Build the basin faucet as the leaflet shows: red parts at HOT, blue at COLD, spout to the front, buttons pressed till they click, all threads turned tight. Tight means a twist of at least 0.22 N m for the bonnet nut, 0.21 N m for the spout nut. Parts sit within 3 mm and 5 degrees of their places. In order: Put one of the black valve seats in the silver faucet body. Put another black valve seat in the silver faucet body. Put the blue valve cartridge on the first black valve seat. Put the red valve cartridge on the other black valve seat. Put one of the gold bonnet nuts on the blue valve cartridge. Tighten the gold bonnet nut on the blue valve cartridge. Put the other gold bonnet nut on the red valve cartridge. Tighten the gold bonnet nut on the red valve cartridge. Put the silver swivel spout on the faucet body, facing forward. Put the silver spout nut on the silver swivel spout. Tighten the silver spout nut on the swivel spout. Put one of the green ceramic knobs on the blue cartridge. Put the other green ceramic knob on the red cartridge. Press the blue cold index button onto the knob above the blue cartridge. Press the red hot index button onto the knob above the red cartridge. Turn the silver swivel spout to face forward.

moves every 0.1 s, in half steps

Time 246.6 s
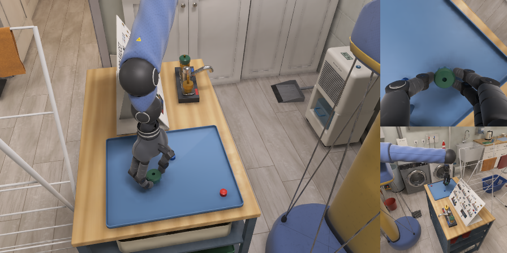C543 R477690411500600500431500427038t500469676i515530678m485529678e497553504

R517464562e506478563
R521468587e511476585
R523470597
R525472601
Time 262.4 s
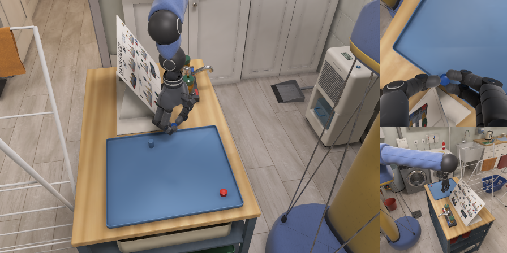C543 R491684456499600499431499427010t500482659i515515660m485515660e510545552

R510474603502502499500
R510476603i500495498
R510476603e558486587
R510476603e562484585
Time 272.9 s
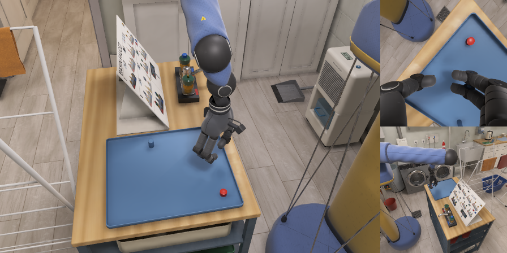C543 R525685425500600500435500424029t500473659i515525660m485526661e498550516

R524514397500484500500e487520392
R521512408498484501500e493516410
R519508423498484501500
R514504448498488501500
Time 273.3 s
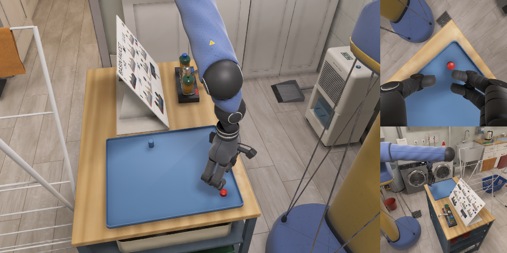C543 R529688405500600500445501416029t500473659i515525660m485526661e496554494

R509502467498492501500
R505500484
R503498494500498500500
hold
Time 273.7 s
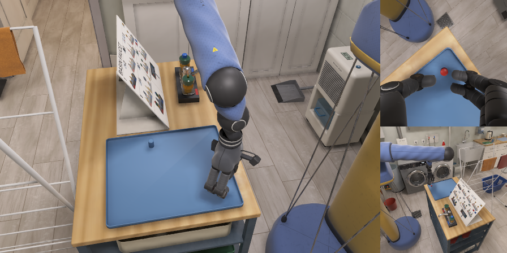C543 R530689400500600500449500414029t500473659i515525660m485526661e496555490

hold
R503516498
R504534495
R504540495e504530495
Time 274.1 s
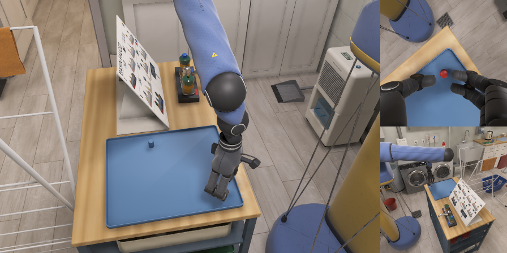C543 R530693400500600500449500414029t500473659i515525660m485526661e497558489

R502540496e504526495
R502532499e503520501
R503518501
R503506501
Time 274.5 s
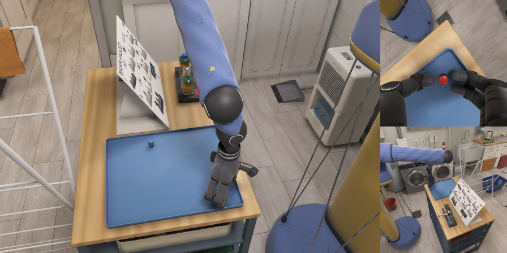C543 R530700400500600500449500414029t500473659i515525660m485526661e497562487

hold
hold
R503498498
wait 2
Rt500507500i500495500m500495500
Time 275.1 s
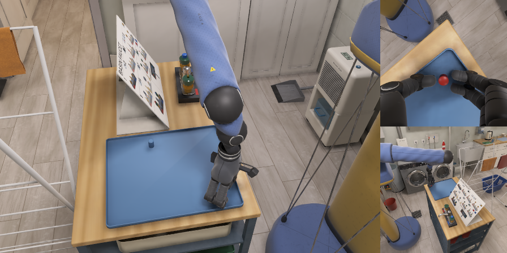C543 R530700400500600500449500414029t500473659i515525660m485526661e497562487

hold
Ri500495500m500494500
Rt500503500i500495500m500494500
Rt500502500i500495500m500494500
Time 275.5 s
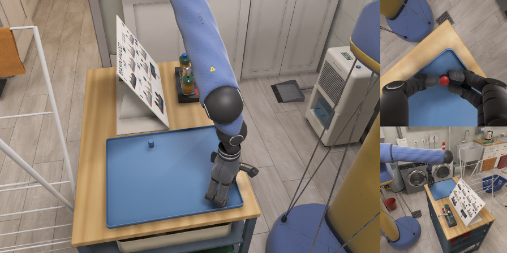C543 R530700400500600500449500414016t500480659i515519660m485519661e497562487

Rt500502500i500495500m500494500
Rt500503500i500495500m500494500
Rt500499499i500495500m500500499
Ri500495500
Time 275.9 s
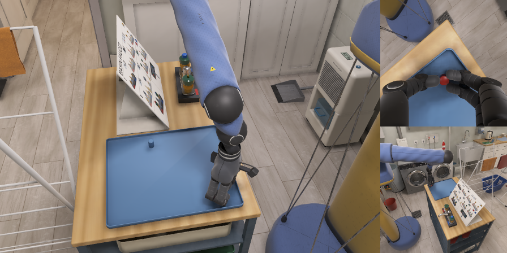C543 R530700400500600500449500414011t500481660i515514660m485516662e497562487

Ri500495500
Ri500495500
Rt500502499i500499499m500498499
Rt500504499i500499498m500497499
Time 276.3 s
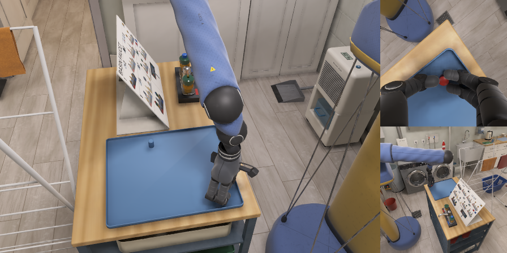C543 R530700400500600500449500414010t500480658i515509660m485516660e497562487

Rt500503499m500498499
Rt500503499m500497499
Rt500503499
Rt500504499m500496499
hold
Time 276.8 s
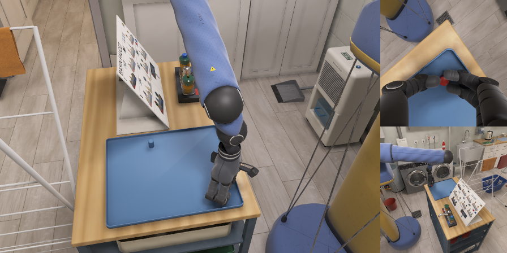C543 R530700400500600500449500414008t500482658i515509659m485516660e497562487

Ri500499500m500495498
R502500499t500504498m500494497
R499500503t500505498i500498500
R498498508
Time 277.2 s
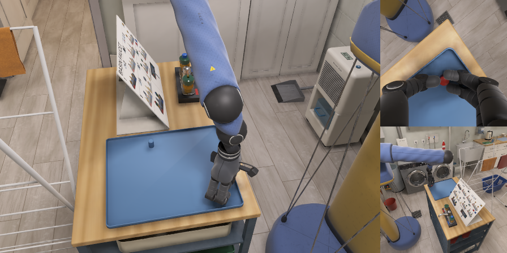C543 R530700400500600500449500414008t500482658i515509659m485516660e497562488

R495498512i500499500
R495500512
R496500509
R497500506
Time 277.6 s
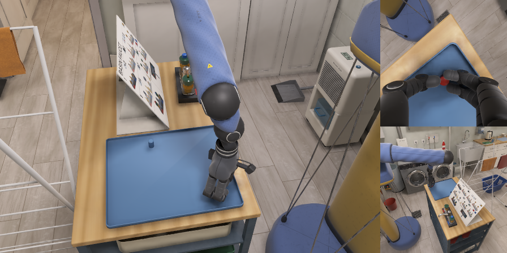C543 R529700402500600500449500414008t500482658i515509659m485517660e497562491

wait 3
Rt500502499m500496498
Rt500501500i500499500m500499500
Rt500498500i500502500m500502500
Rt500497500i500503500m500503500
Rt500496500i500505500m500505500
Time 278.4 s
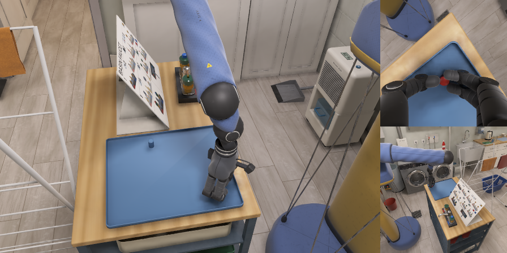C543 R528700403500600500449500414010t500481659i515510659m485518661e497562491

Rt500492500i500514501m500508500
Ri500514501
hold
hold
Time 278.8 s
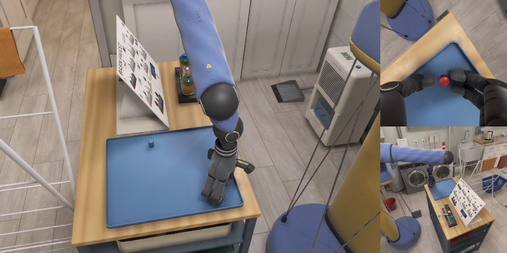C543 R528700403500600500449500414027t500474659i515522660m485525661e497562491

Ri500502500
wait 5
R500500500
hold
R502500499
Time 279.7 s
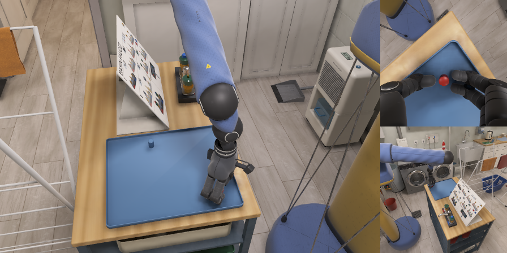C543 R528701403500600500449500414030t500472659i515525660m485526661e497562491

hold
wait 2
Rt500506500i500495500m500494499
hold
Ri500495500
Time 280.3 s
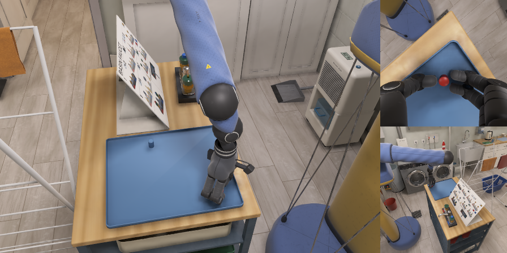C543 R528701403500600500449500414025t500475659i515523660m485523660e497562491

Rt500503500i500495500m500495500
Rt500502500i500495500m500495500
Rt500503500i500495500m500495500
Rt500503500i500495500m500495500
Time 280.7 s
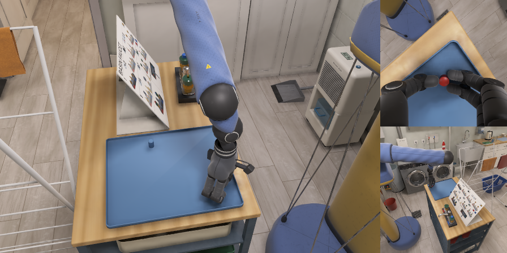C543 R528701403500600500449500414014t500480659i515517660m485517660e497562491

Rt500499500i500495500m500501500
Ri500495500m500501500
Ri500495500
Ri500495500
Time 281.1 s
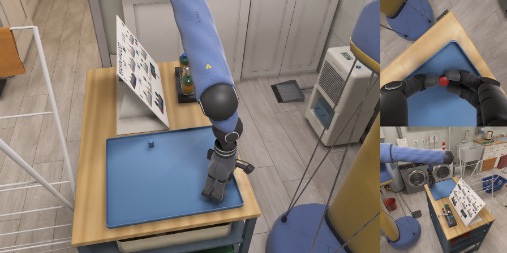C543 R528701403500600500449500414013t500479659i515511660m485517660e497562491

Rt500502499i500500499m500499499
Rt500504499i500500499m500497499
Rm500498499
Ri500499499m500498499
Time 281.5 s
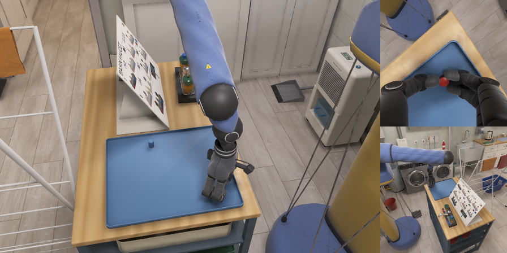C543 R528701403500600500449500414010t500480658i515510660m485517660e497562491

Rt500503499i500498499m500497499
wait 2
R502490499t500504498i500498499m500496498
R503480501
R500468504m500495498
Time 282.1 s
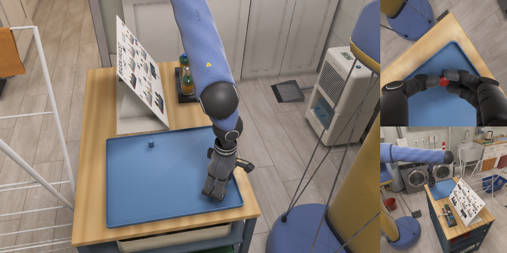C543 R528699403500600500449500414009t500481658i515510659m485517660e497561492

R499462514e496470521
R494462538500492500500
R488466564500482500500i500498500
R484468582500474500500
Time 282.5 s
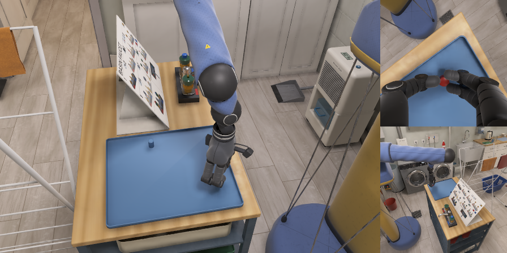C543 R526691411500600500455500411009t500481658i515509659m485517660e497554501

R480470591500468500500t500504498i500497499m500494497e508462596
R480474594502466499500e512460594
R481476596502466499500t500505498e518464600
R482476595502466499500e523468602
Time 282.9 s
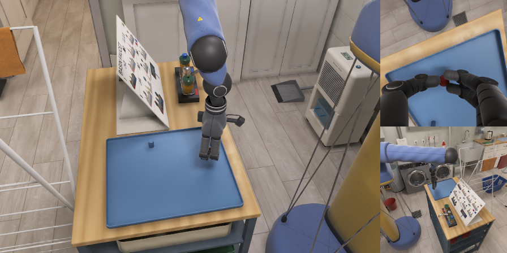C543 R522686432500600499478499402008t500482658i515509659m485516660e499546523

R481476596502466499500e528470603
R480474594501466502500e534472605
R481476596501466502500e537470603
R480474599502466499500
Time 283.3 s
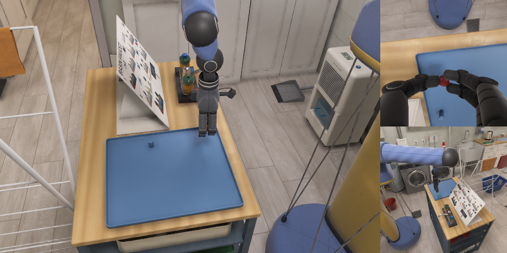C543 R517681454499600499505499400008t500482658i515509659m485517660e507539546

R480474599502466499500
R481476593503466501500
R481476596503466501500e557480592
R481476593502466499500
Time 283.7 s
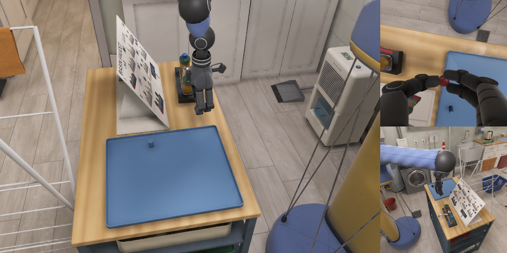C543 R512676476500600499531500405008t500482658i515509659m485517660e519534567

R480474594502466499500
R481474596500466500500e586534608
R481476596501466502500e587538600
R481478600503466501500
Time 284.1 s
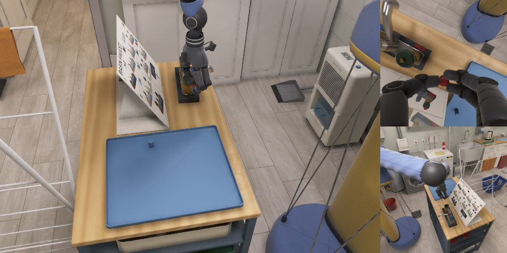C543 R508671497500600499555499416008t500482658i515509659m485517660e537537590

R480476591503466501500
R482478582503466501500
R486480570503468501500i500498500m500493497
R490484552502472499500
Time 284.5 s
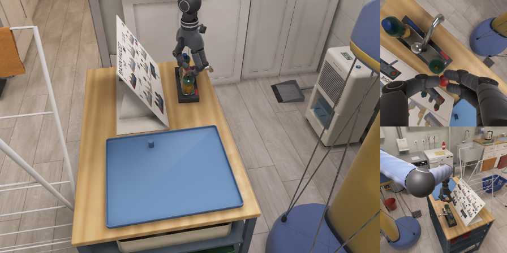C543 R504667516500600500574500433008t500482658i515509659m485517660e551537602

R494492533500480500500
R497504515501490502500
R502514503
R503516498
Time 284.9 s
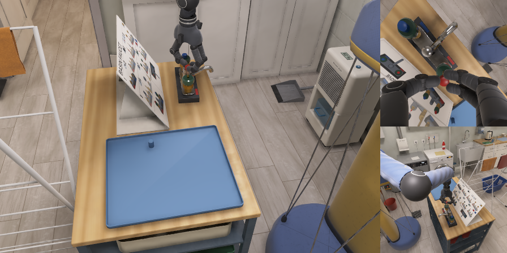C543 R502668521500600500580500441008t500482658i515509660m485516661e554538604

R503514498e493500495
R503510498
R503504498
R504502500
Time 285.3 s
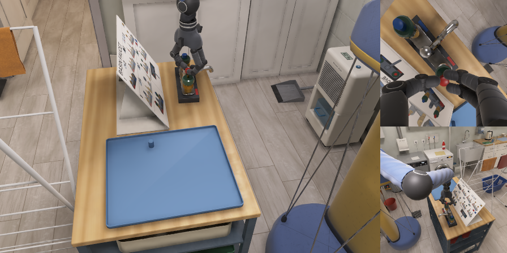C543 R502671521500600500580500440008t500482658i515509660m485516661e553538603

R502500499
Rm500493495
hold
hold
